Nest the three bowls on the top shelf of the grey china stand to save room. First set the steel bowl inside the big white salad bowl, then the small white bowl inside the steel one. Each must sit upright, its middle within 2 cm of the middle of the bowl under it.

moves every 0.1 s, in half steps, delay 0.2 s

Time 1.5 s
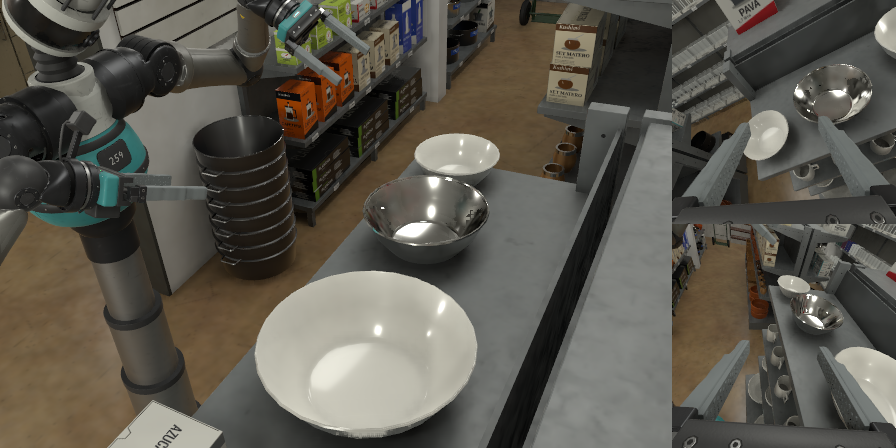C535 R434626460565545561573487433080e350647407 L498620545575554461439531427080e436639608

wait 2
L502504498
L501508494502504502500e505502495
L501512487505506503500e511504492
L503516483507508505500e514504491
L502520481507510505500e514504489
L501524475509512504500e516506487
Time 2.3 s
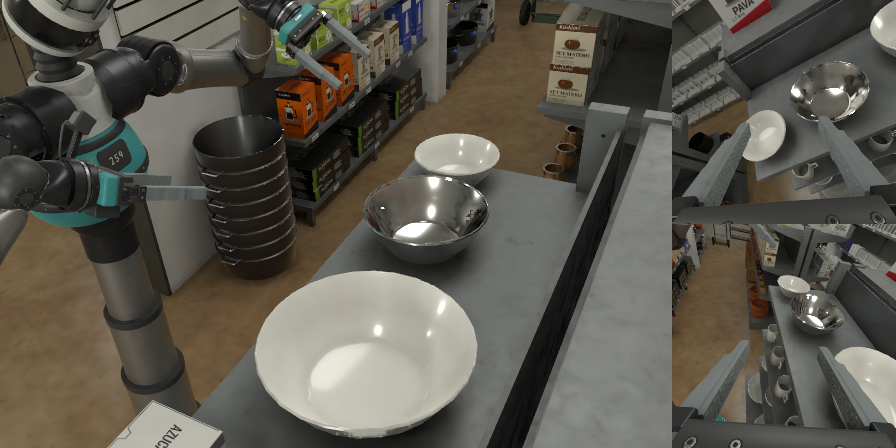C535 R434626460565545561573487433080e350647407 L498622543573556460437532430080e437639607

L502528471511514506500e521506483
L501530467513518505500e524504479
L500532461516520507500e526504480
L498534460518522507500e528502476
L495536458519524504500e529502471
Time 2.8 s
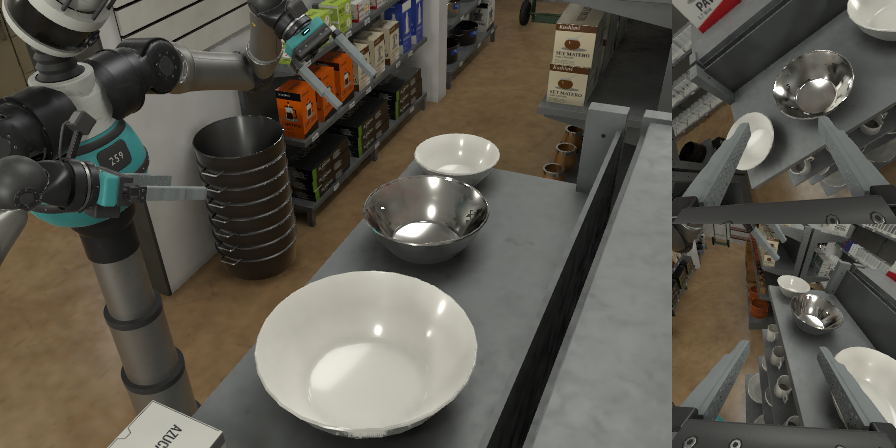C535 R434626460565545561573487433080e350647407 L499629536564564457426535443080e443641603

L495536456521524504500e530498475
L493534457523526503500e531494473
L491532459523526503500e531492471
L491532459525526501500e531492471
L490532463527528501500e531488471
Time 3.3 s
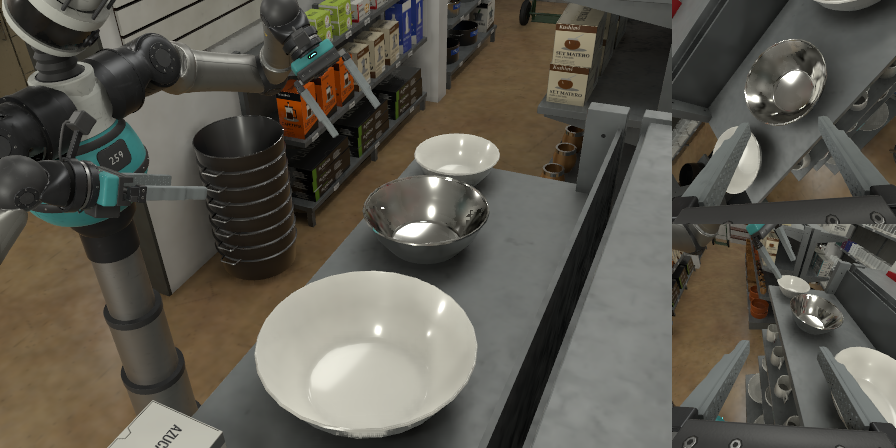C535 R434626460565545561573487433080e350647407 L498638525552574458415540466080e451640596

L491530467527528501500e529484473
L490528473526526499500e525480474
L492524479526522499500e524482477
L492522483526522499500e522480477
L495520487524520497500e518480480
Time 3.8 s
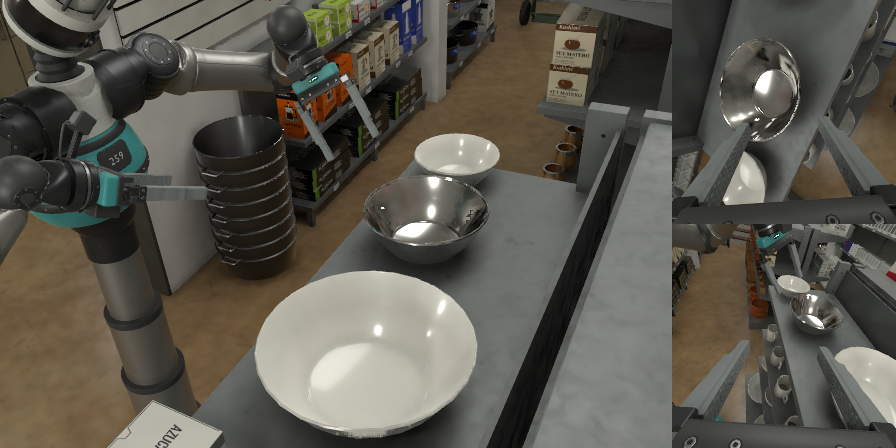C535 R434626460565545561573487433080e350647407 L495647515541585467410544502080e459636589

L498518490522518497500e516480487
L499514494520514498500e515482483
L500512498518512498500e512484487
L500510498514510497500e508486490
L500506500512508498500e507490492
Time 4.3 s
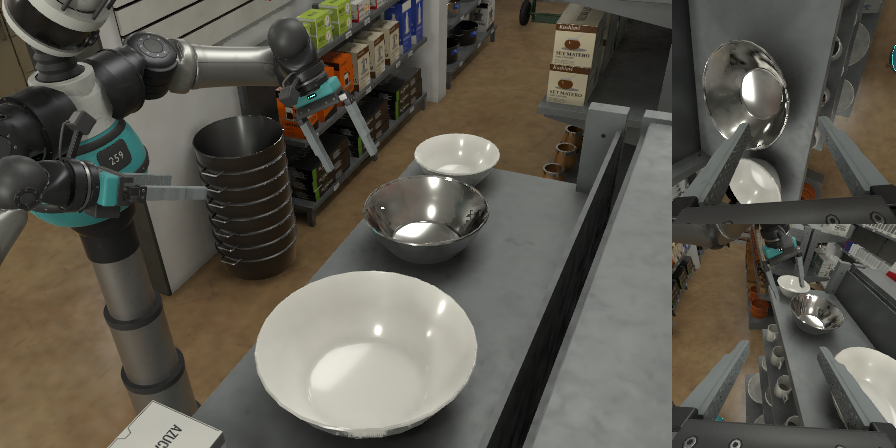C535 R434626460565545561573487433080e350647407 L494651512539590479414543526080e464631583

L500504500508506498500
L500502500504502501500
hold
L500500500500500500500
hold
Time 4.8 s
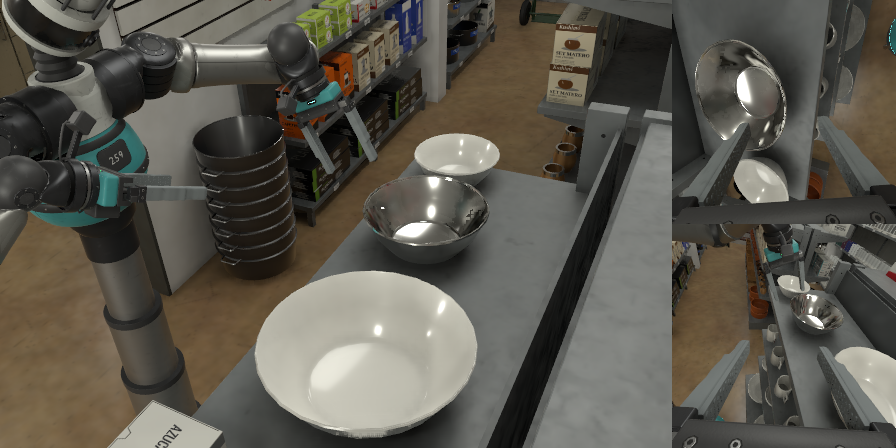C535 R434626460565545561573487433080e350647407 L494653512538591485416541534080e465629581

hold
L507518496500500500462e498494509
L519540492e495494515
L529558490
L532568489
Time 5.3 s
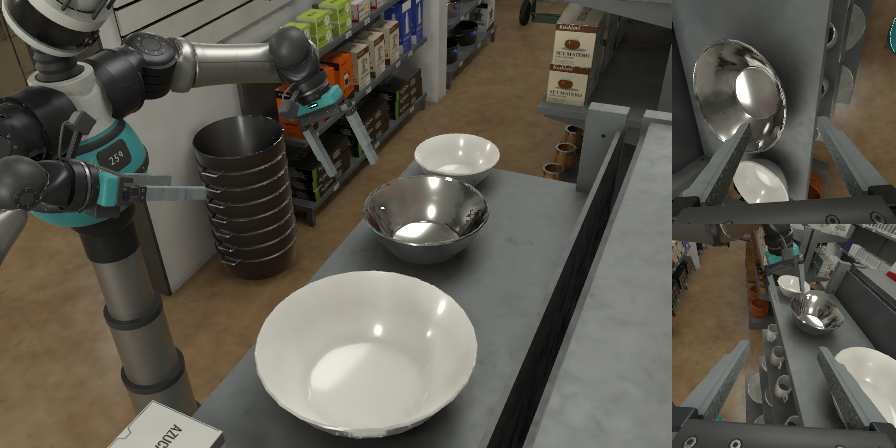C535 R434626460565545561573487433080e350647407 L495656512538591485416541534074e465628582

L530568488
L524558489500500498474
L521546492
L517536492
L509522496
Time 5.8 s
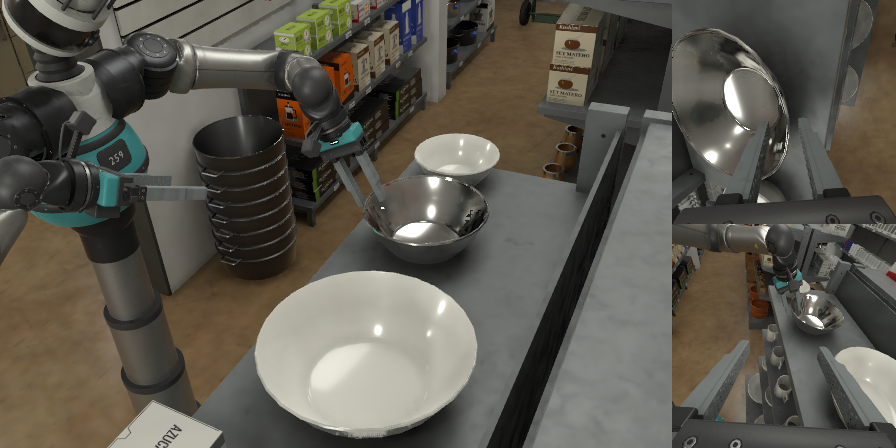C535 R434626460565545561573487433080e350647407 L502672509539591485416541534029e464633582

hold
hold
L500500500500500500475
hold
hold
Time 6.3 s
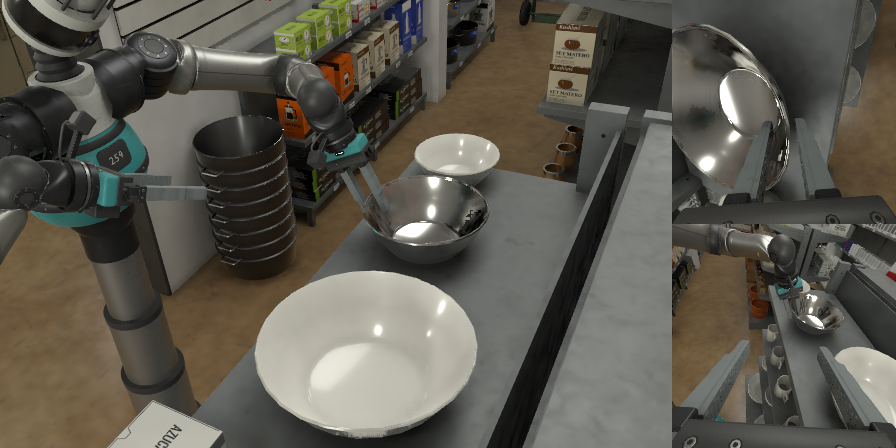C535 R434626460565545561573487433080e350647407 L504676508539591485416542534025e464635581

hold
hold
hold
L496506501
L494492499
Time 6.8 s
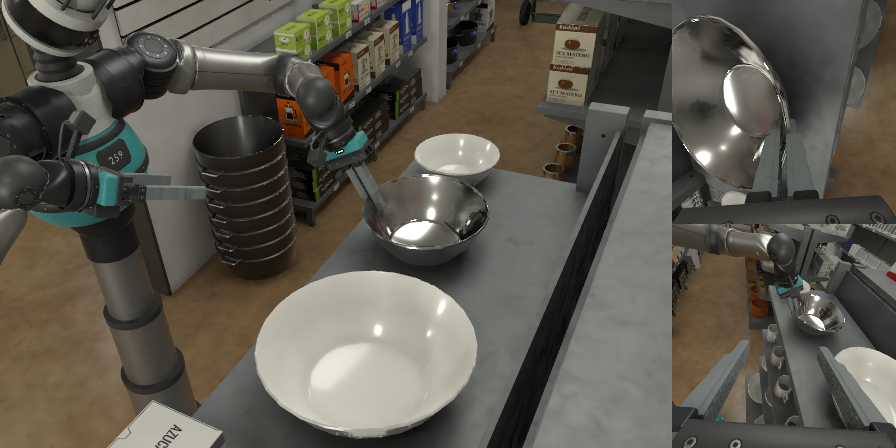C535 R434626460565545561573487433080e350647407 L505675508541590483417544533004e464635582

L493474495
L494452489
L497436486
L496440489
L497460495498500498500
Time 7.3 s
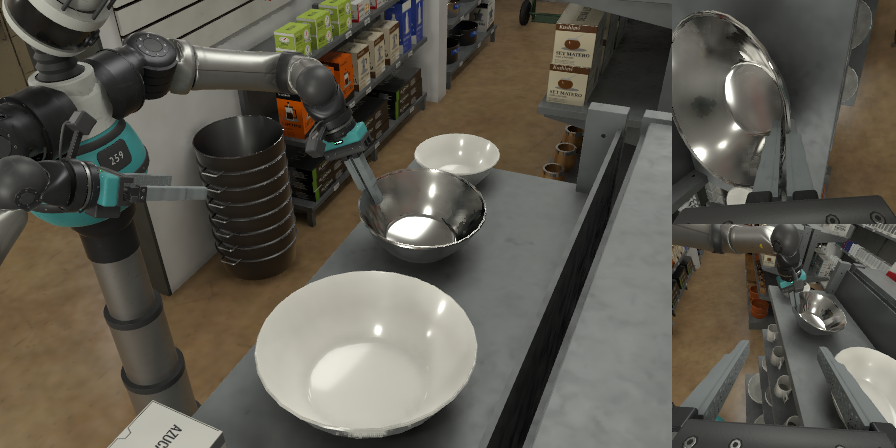C535 R434626460565545561573487433080e350647407 L504668507538591485415541534003e465633579

L499478496
hold
hold
hold
R487500486500504500500 L497476496497502496500
